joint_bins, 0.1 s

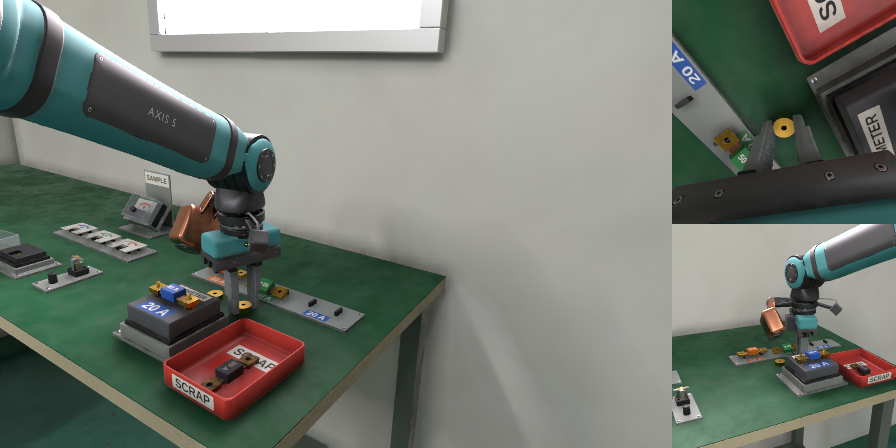R joints 7 11 101 0 67 -63, 743 -86 17, 0 0 -100, -82 57 0, 23. Camera 163 -385 359, 92 24 -31, 27 -96 4

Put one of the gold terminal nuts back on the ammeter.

128 127 126 128 130 119 1
